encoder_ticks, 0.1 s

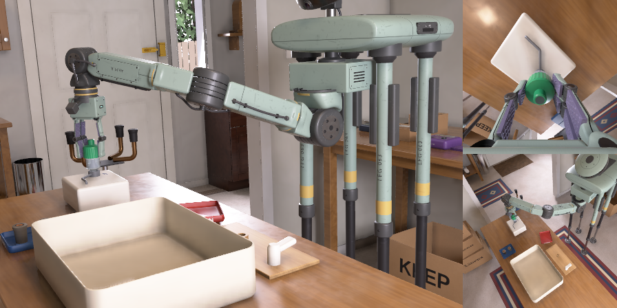R joints 9 112 90 57 72 102 -96, 713 -401 147, 0 0 -100, 47 -88 0, 45. Torso joints 580. Base. Camera 1446 932 426, -67 -71 -20, -72 69 -5
2154,3317,3074,2695,2864,3203,953,45,580,0,0,2048

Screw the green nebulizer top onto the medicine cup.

2153,3305,3054,2697,2884,3212,1250,40,580,0,0,2048
